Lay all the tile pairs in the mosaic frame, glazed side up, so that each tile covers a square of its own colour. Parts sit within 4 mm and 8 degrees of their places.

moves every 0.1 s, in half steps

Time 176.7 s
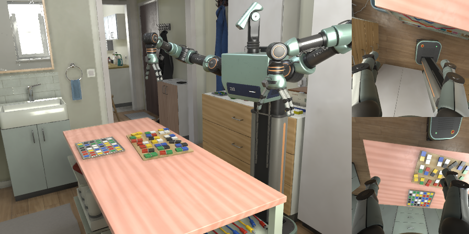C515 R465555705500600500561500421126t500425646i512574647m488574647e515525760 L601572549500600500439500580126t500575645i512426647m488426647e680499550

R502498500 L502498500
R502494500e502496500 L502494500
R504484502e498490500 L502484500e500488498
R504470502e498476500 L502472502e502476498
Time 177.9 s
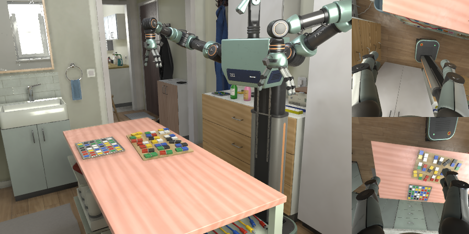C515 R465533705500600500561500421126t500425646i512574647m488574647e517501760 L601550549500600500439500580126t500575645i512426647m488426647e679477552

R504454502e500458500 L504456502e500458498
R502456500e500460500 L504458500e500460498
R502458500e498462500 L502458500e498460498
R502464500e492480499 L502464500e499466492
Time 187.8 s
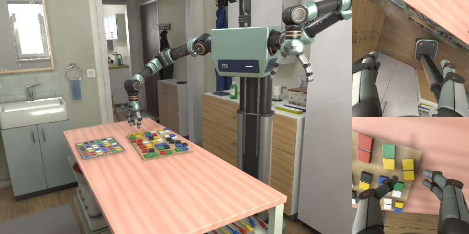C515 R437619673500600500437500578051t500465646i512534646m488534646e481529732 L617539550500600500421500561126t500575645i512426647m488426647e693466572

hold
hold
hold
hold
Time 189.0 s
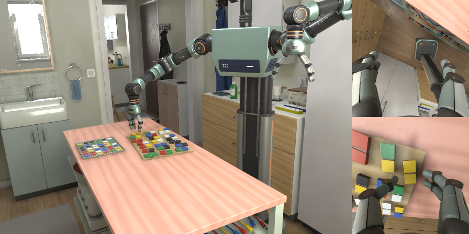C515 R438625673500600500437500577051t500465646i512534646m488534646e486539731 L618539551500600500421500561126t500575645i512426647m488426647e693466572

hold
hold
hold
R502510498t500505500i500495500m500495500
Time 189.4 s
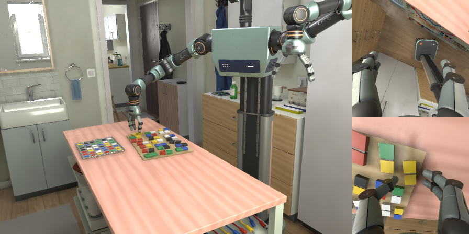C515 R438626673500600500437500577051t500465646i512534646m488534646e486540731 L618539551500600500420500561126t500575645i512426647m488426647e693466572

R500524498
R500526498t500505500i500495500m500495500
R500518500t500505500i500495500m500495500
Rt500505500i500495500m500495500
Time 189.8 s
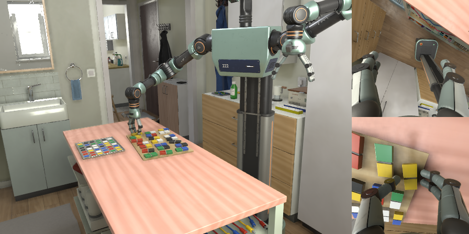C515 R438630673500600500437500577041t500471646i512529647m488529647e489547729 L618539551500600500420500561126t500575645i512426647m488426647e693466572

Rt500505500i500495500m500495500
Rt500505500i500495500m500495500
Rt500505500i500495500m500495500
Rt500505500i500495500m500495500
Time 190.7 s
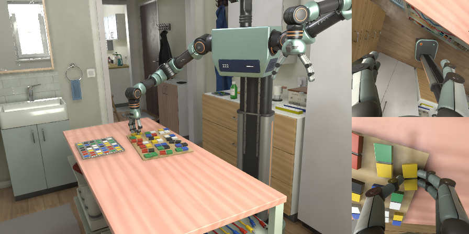C515 R438630673500600500437500577026t500479646i512522647m488522647e489547729 L618539551500600500420500561126t500575645i512426647m488426647e693466572

R500476498500496500500t500510497i500492498m500492498
R499472490500490500500
R490470463500474500500
R480474435500454500500
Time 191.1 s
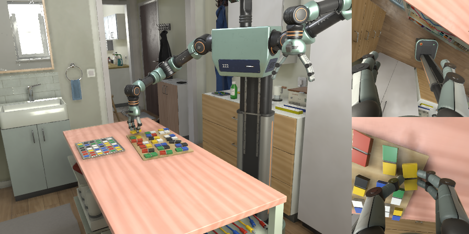C515 R437625670500600500430500572025t500479646i512521647m488521647e487546728 L618539551500600500420500561126t500575645i512426647m488426647e693466572

R472484406500434500500
R467492388500420500500
R466498378500414498500
R466498380500414496500
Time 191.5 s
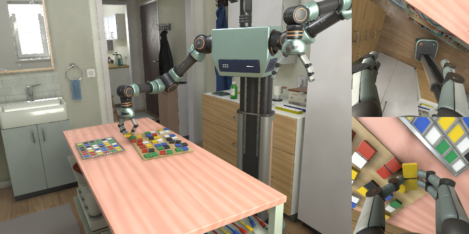C515 R430623648501600500403501526025t500479646i512521647m488521647e488564701 L618539550500600500421500561126t500575645i512426647m488426647e693465572

R467500382500414494500
R467500388500418494500
R472502404500430496500
R477500422498442498500
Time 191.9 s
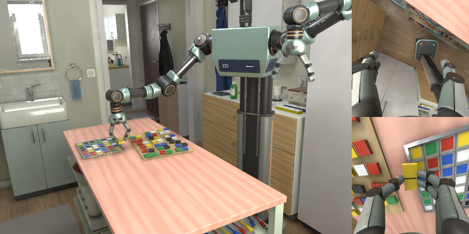C515 R423624624506600502405506469025t500479646i512521647m488521647e485561669 L618539550500600500420500561126t500575645i512426647m488426647e693466572

R489500457498466500500
R495498484498484502500
hold
R500498502
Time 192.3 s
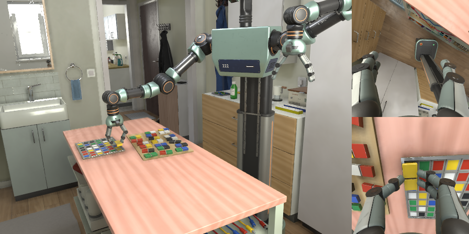C515 R422624618505600502411506454025t500479646i512521647m488521647e484557662 L618539550500600500420500561126t500575645i512426647m488426647e694466572

hold
hold
R500510500
R500522500
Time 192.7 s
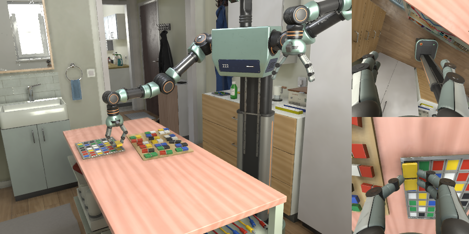C515 R421625618505600502411505454025t500479646i512521647m488521647e484557661 L618539550500600500420500561126t500575645i512426647m488426647e693466572

R502524502
R502516502
R502506502
hold
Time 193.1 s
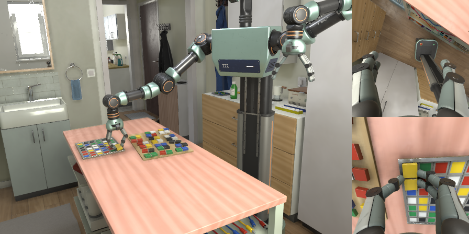C515 R421629618505600502411505454025t500479646i512521647m488521647e484556660 L618539550500600500420500561126t500575645i512426647m488426647e693466572

hold
R504500502t500505499i500496499m500496499
Rt500501500i500499500m500499500
R502496502t500499500i500502500m500502500
R502490502500502500500t500497500i500503500m500503500
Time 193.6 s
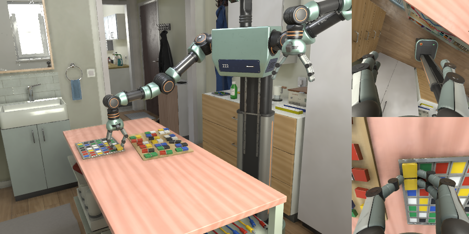C515 R422630618505600502411505454028t500478646i512522647m488522647e484557660 L618539550500600500420500561126t500575645i512426647m488426647e693466572

R502482502t500496500i500504500m500504500
R506476506500506500500t500492500i500507500m500507500
R519472521502520502500
R534474540502538502500t500495499
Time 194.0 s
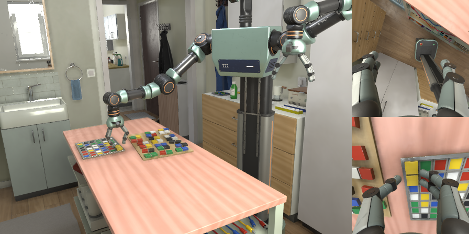C515 R423625619505600502408505460040t500471646i512528647m488528647e485559664 L618539550500600500420500561126t500575645i512426647m488426647e693466572

R550482557502556504500
R560488568500566504500
R569494577500576504500
R573496581498582506500
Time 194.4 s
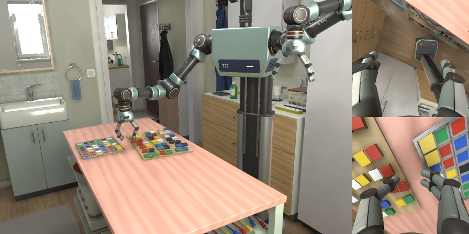C515 R434623632502600501400502505044t500469645i512530647m488530647e491569686 L618539551500600500421500561126t500575645i512426647m488426647e693466572

R575500581498584504500
R573500581498584502500
R571500579500582500500
R569504577500582500500
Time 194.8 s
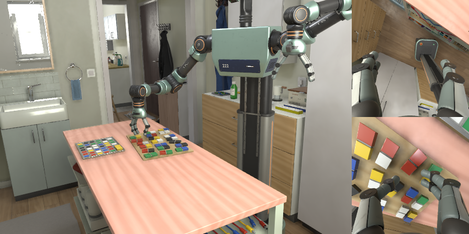C515 R450623649500600500420500560044t500469645i512530647m488530647e495564715 L618539551500600500420500561126t500575645i512426647m488426647e693466572

R567508574500580500500
R560508566500570498500
R549508553500556498500
R528506530500534498500
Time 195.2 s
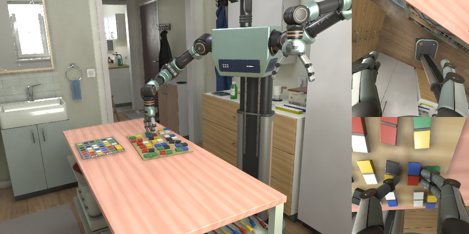C515 R462625663500600500459500591044t500469645i512530647m488530647e492546733 L618539551500600500421500561126t500575645i512426647m488426647e693466572

R511502511
R504500502500504500500
hold
hold
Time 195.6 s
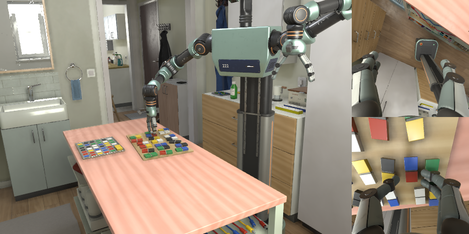C515 R464626664500600500465500594044t500469645i512530647m488530647e492544735 L618539550500600500420500561126t500575645i512426647m488426647e693465572

R500500502i500498499m500498499
R500510504498498500500t500505500i500494499m500494499
R502520504m500494500
R502520502i500495500
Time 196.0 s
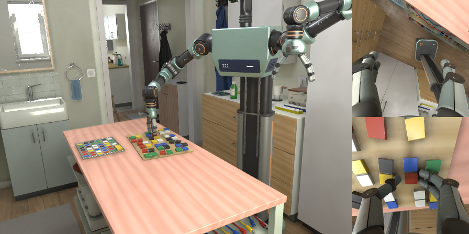C515 R464629664500600499464501593036t500473645i512525646m488525647e493546735 L618539550500600500420500561126t500575645i512426647m488426647e693466572

R502516500t500504500i500496500m500495500
Rt500504500i500496500m500495500
R502502502t500504500i500496500m500495500
Rt500504500i500496500m500495500
Rt500499500i500496500m500499500
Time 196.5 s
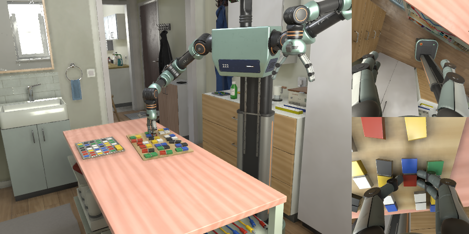C515 R464630664500600499464501593027t500476646i512521647m488520647e495549734 L618539550500600500420500561126t500575645i512426647m488426647e693465572

R502498502t500502499i500499499m500498499
R502494502t500506498i500497499m500496498
R500486500t500510497i500495498m500493498
R498478502m500494498
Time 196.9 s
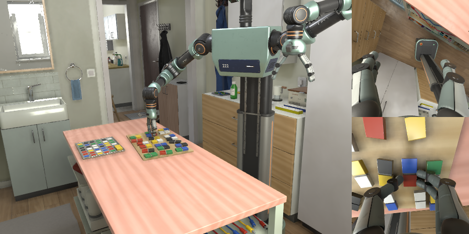C515 R463629664500600499464501593026t500477645i512521646m488520646e494548734 L618539550500600500420500561126t500575645i512426647m488426647e693466572

R490470505500496500500
R475468510500492500500
R444472523500486500500
R415480539500480500500
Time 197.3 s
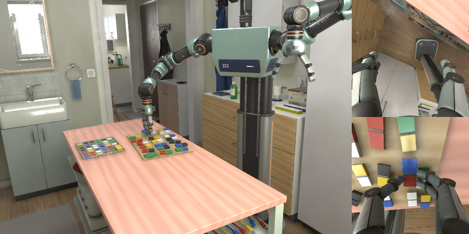C515 R455623668500600500457500590026t500477645i512521646m488520646e487536735 L618539550500600500420500561126t500575645i512426647m488426647e693466572

R397488552500474500500
R392494561500472500500
R395498572500472500500
R399498582500470502500
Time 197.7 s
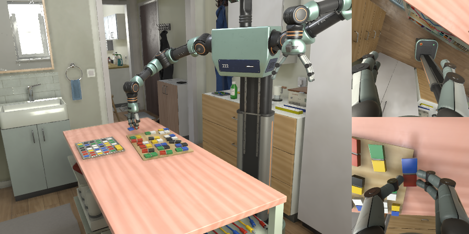C515 R433623681501600500440501580026t500477645i512521646m488520646e482529733 L618539551500600500420500561126t500575645i512426647m488426647e693466572

R408498590500470502500
R416498599502470504500
R425498605504470504500
R433498610504468506500
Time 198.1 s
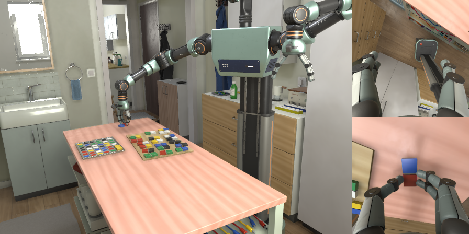C515 R415623701499600501425499566026t500477645i512521646m488520646e482531731 L618539551500600500420500561126t500575645i512426647m488426647e693466572

R443500615504470506500
R451502615504470504500
R464502600504476502500
R477502579502480502500
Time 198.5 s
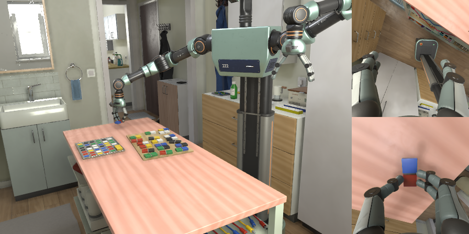C515 R405624723496600502414496550026t500477645i512521646m488520646e481535728 L618539551500600500421500561126t500575645i512426647m488426647e693466572

R489500547502488502500
R497498520
hold
hold
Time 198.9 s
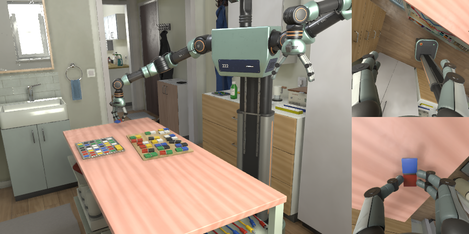C515 R404624728496600502412495547026t500477645i512521646m488520646e481537726 L618539551500600500420500561126t500575645i512426647m488426647e693465572

hold
hold
B499500501
B496496506
B490488517
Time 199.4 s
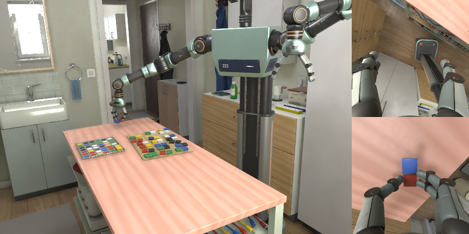C515 R404624727496600502412495547026t500477645i512521646m488520646e480537726 L619539551500600500420500560126t500575645i512426647m488426647e694466573

B483478530
B476470542
B470462552
B464455562
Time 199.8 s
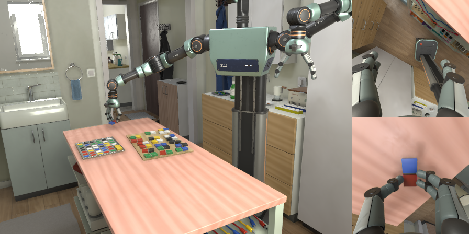C515 R394623718495600502407495536026t500477645i512521646m488520646e470536727 L628539568500600500414500551126t500575645i512426647m488426647e700466599

B462451567
B460446573
B460445574
B459445574
